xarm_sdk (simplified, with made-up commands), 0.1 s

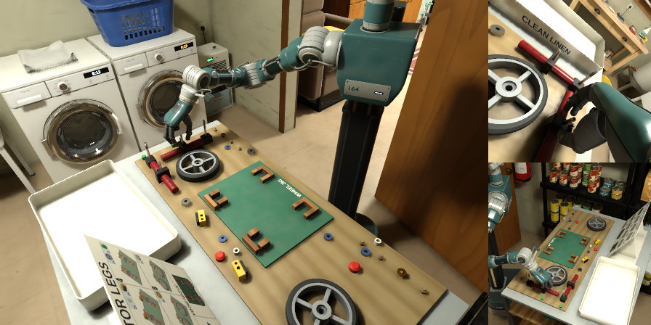R 374 -533 65, 0 1 -100, 91 -42 0, 31, tips 15 25 124, 24 71 125, 6 72 125, -10 40 66, -21 39 59. Base. Camera 1060 118 703, -67 -39 -64, -47 88 -5
arm.set_servo_cartesian([374.3, -532.8, 65.3, -179.7, -0.4, 65.3])
arm.set_gripper_position(278)
arm.move_thumb(15.3, 25.0, 124.0)
arm.move_index(23.7, 71.3, 125.2)
arm.move_middle(5.9, 71.5, 124.9)
arm.move_ring(-10.0, 40.1, 65.5)
arm.move_little(-21.2, 39.4, 59.4)
base.move(0.0, 0.0, 0.0)

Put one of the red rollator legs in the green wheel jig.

arm.set_servo_cartesian([374.2, -531.9, 60.6, -179.7, -0.3, 65.4])
arm.set_gripper_position(185)
arm.move_thumb(16.3, 37.0, 122.0)
arm.move_index(22.7, 65.3, 124.3)
arm.move_middle(5.9, 65.5, 123.9)
arm.move_ring(-10.0, 40.1, 63.5)
arm.move_little(-21.2, 39.4, 57.4)
